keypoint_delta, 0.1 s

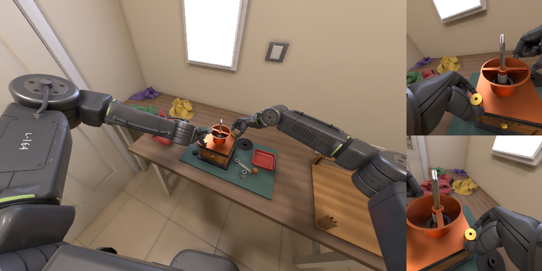R 148 443 459, -40 91 -13, -27 1 96, 15, tips 13 20 104, 13 59 105, 6 38 53, -8 34 48, -19 34 44. L 4 444 410, 42 91 6, 15 -1 -99, 16, tips 12 -20 104, 13 -59 105, 5 -38 53, -8 -35 48, -18 -34 43. Base. Camera 574, 0 70 71, 100 0 0

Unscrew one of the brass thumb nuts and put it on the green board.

R502500474476499542509499552t500499500i500502500m500499507r500500505l501499505 L501501524480498449515498455t500501500i499499500m500501507r499500505l501501505 B500500500
